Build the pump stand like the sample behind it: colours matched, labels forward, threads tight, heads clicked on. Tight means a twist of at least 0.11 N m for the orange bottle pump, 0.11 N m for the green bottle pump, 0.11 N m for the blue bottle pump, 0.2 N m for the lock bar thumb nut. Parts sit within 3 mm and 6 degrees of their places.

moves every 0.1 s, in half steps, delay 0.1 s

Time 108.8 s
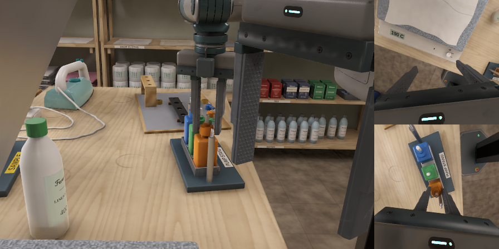C521 R512574435500600500597500477038e510511521 L524542323500600500449500586128e603503307

hold
hold
hold
hold
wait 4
R502498502500500500485
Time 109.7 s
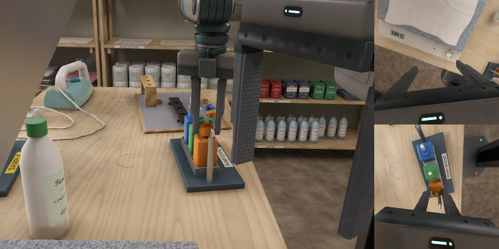C521 R512574435500600500598500479038e510511520 L524542323500600500449500586128e603503307

hold
hold
R502498502
R502498502500516502492
R502500502500542502500
R502500502500576502500
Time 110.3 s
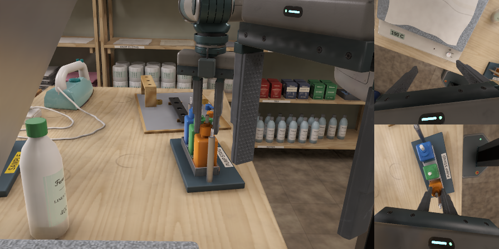C521 R512574435500600500597500475029e510511520 L524542323500600500449500586128e603503307

R502500502498606500500
R502502502498626500500
R502502502500636500500
R502502500500640500500
R502502500500642500500
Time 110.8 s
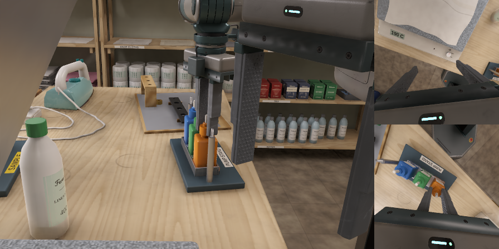C521 R512574435500600500548500412029e510511521 L524542323500600500449500586128e603503307

R502502502500642500500
R502502502500640500500
R502502502500640500500
R502502502502640500500
R502502502502642500500
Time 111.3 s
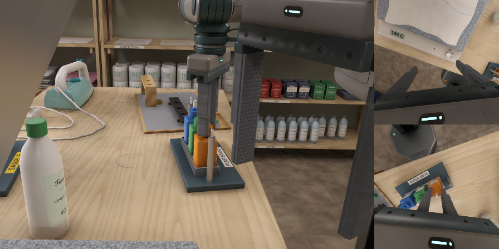C521 R512574435500600500449500414029e510512521 L524542323500600500449500586128e603503307

R502502502500642500500
R502502502500642500500
R502502502500640500500
R502502502500640500500
R502502502500640500500
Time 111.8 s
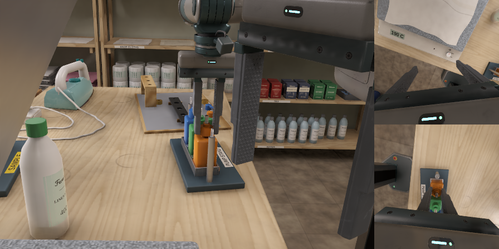C521 R512574435500600500401500511029e510512520 L524542323500600500449500586128e603503307

R501502504500642500500e501514494
R501502504500642500500
R503502505500642500500
R504502503500640500500
R504502503500640500500
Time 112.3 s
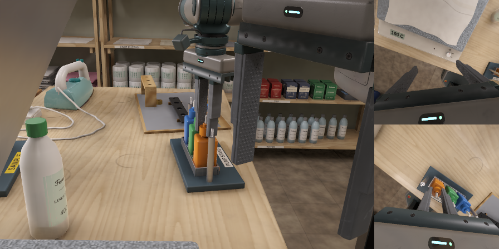C521 R512574435499600500450499587029e510514520 L524542323500600500449500586128e603504307

R504502503498640500500
R504502503498642500500
R504502503498642500500e502520498
R504502503500644500500
R504502501500634500500
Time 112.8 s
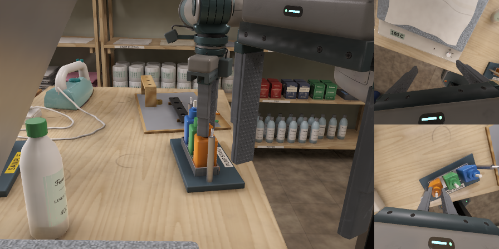C521 R512574435500600500558500581029e510516520 L524542323500600500449500586128e603503307

R504502501500614500500
R502502500500582500500
R502502502498546500500
hold
hold
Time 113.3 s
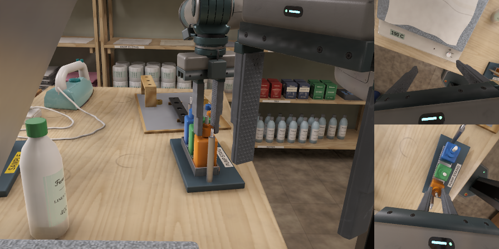C521 R512575435500600500593500537029e510518520 L524542323500600500449500586128e603503307

hold
R502500500500500500510
R502500500500500500509
hold
R504498503
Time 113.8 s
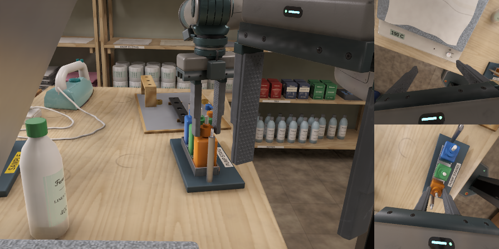C521 R512575435500600500593500536038e510518520 L524542323500600500449500586128e603503307

R504498503500494502500
R504498503500464502500
R502498502500426500500
R502498502500392500500
R502498502500374500500
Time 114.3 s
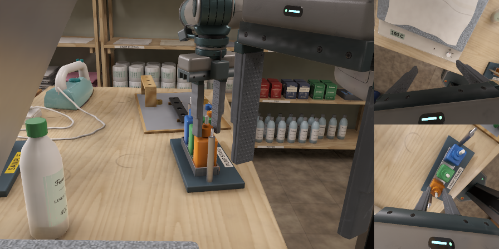C521 R512575435500600501581500559038e510518520 L524542323500600500449500586128e603503307

R502498502498366500500
R502498502500364500500
R502496502500362500500
R502496502500362500500
R502496502500362500500
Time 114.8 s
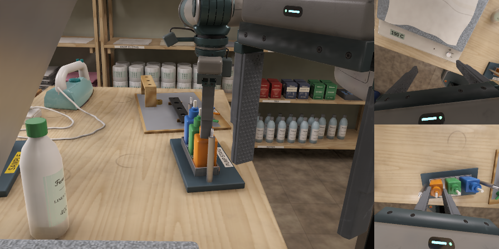C521 R512575435500600500496500600038e510515520 L524542323500600500449500586128e603503307

R502498502500362500500
R502498502500362500500
R502498502500362500500
R502498502500364500500
R502498502500364500500
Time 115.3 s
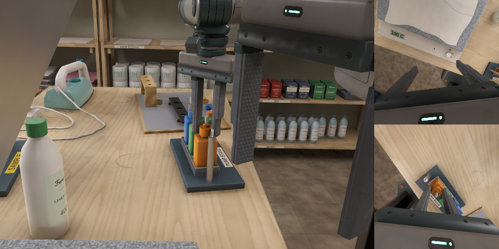C521 R512575435500600500409499540038e510513520 L524542323500600500449500586128e603503307

R502498502500364500500
R502498500500362500500
R502498502500362500500
R504498503500362500500e500504498
R504498503500368500500
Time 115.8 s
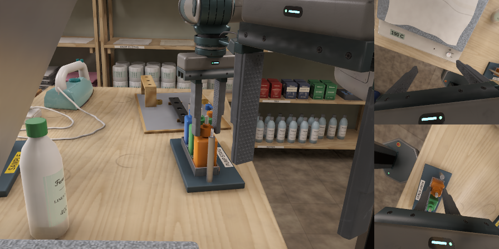C521 R512575435499600500417499444038e510512521 L524542323500600500449500586128e603503307

R504498503500380498497
R502496502500416500500
R502498502500454500488
hold
R502498502500500500500
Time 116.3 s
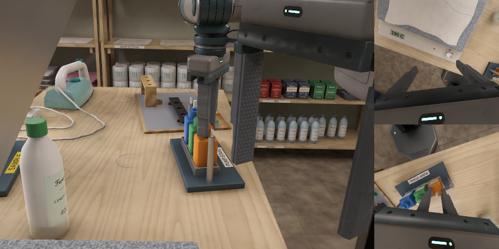C521 R512575435500600500460500408029e510512521 L524542323500600500449500586128e603503307

R502498502500526500500
R502498502500554500491
R502498500500592500500
R502498500500620500500
R502498502500636500500
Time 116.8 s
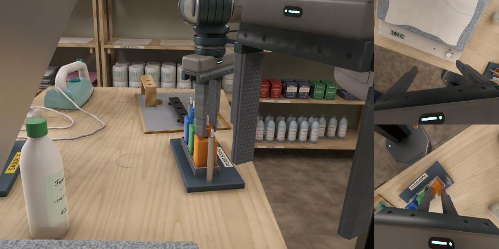C521 R512575435500600500425500434029e510512520 L524542323500600500449500586128e603503307

R502498502500640502500
R502498502500642502500
R502498502500642502500
R502498502500642502500
R502498502500640502500
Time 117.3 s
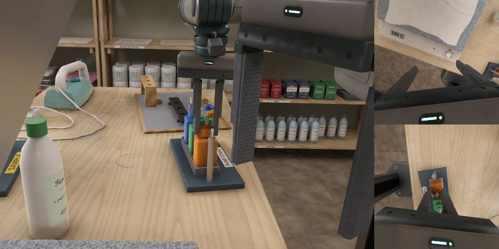C521 R512575435500600500402500521029e510513520 L524542323500600500449500586128e603503307

R502498502500640502500
R502500502500640500500e501514494
R502500502500640500500
R502500502500640500500
R502498502500640502500
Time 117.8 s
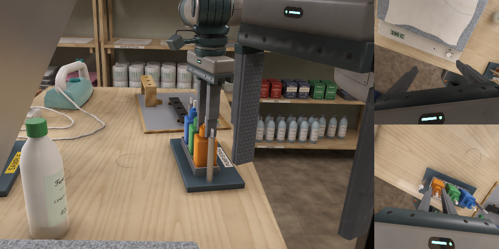C521 R512575435500600500478500597029e510515520 L524542323500600500449500586128e603504307

R502498502500642502500
R501498504500642500500
R502498502500644500500e503518496
R502500502500636500500
R502500502502616500500
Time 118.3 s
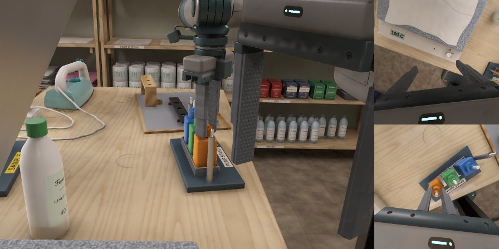C521 R512575435500600499573500569029e510517520 L524542323500600500449500586128e603503307

R502500502502586500500
R502498502500550500500
R502498502500522500500
hold
hold
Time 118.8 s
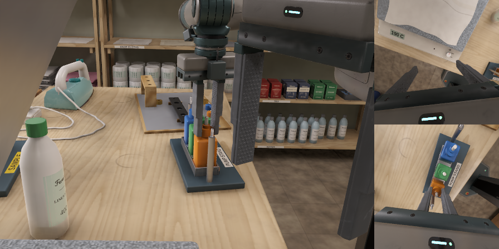C521 R512575435500600500593500536029e510518520 L524542323500600500449500586128e603503307

R502498502500500500510
R502498502500500500509
hold
hold
R504498503500496500500
R504498503500468500500
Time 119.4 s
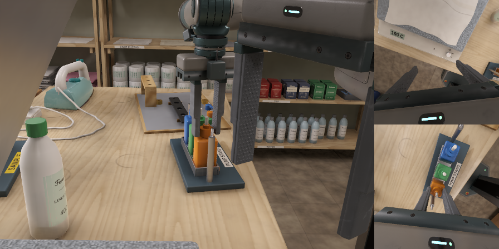C521 R512575435500600500593500536038e510518520 L524542323500600500449500586128e603503307

R504498503500430500500
R502498502500394500500
R502498502500374500500
R502498502500366502500
R502498502500364502500
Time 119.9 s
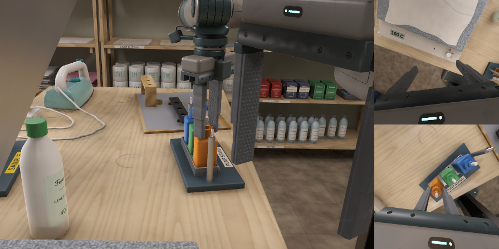C521 R512575435500600500547500588038e510516520 L524542323500600500449500586128e603503307

R502498502500362500500
R502498502500362500500
R502498502500362500500
R502498502500362500500
R502498502500362500500
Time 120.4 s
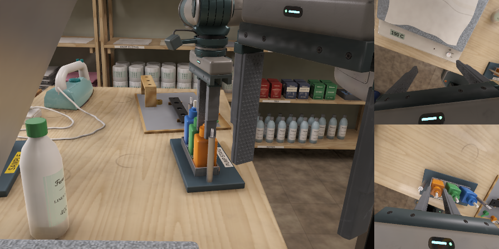C521 R512575435500600500459500591038e510515520 L524542323500600500449500586128e603503307

R504498503500362500500
R504498503500362500500
R502498502500362500500
R502498502500362500500
R502498502500364500500
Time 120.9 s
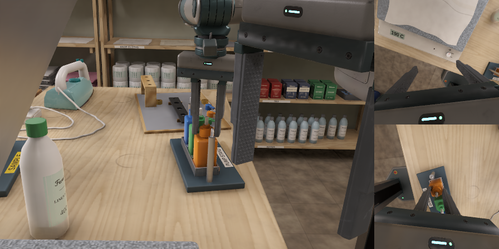C521 R512575435500600500401500513038e510513520 L524542323500600500449500586128e603503307

R502498502500364500500
R502498502500364500500
R502498502500366500500
R502498502500376500497
R504498503500410500500
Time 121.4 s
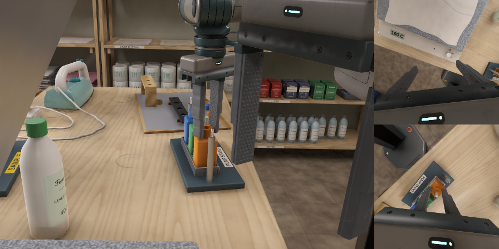C521 R512575435499600500435500424038e510512521 L524542323500600500449500586128e603503307

R504498503500450500485
hold
hold
R502498500
R502498500500502500500
R502498500500520500492
